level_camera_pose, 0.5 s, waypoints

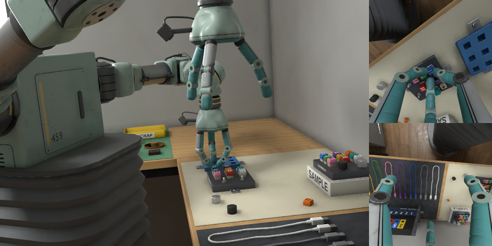R 58 88 727, 0 100 0, 37 0 93, 142, tips 0 -82 147, 71 41 147, -71 41 147. L 56 318 1120, 0 100 0, -3 0 100, 13, tips 0 14 147, 13 -7 147, -13 -7 147. Base. Camera 374, -2 18 98, 100 9 0
R514522432500600500537500593142t500500500i500500500m500500500 L514580530500600500497500600013t500500500i500500500m500500500 B500500500

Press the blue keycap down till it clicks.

L514580530500600500496500600000t500490500i491505500m509505500
